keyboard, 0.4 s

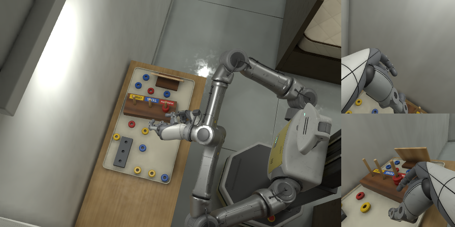R 61 1643 604, -76 64 -8, -10 0 100, 27, tips 14 21 134, 17 81 135, 7 47 80, -11 43 71. L -13 1328 513, -36 57 74, 90 0 44, 27, tips 15 -21 123, 16 -81 124, 7 -47 80, -11 -43 71. Camera 2517, 2 93 37, 100 -2 0

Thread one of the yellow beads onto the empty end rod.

R> a75 f27 s10 e3 l2
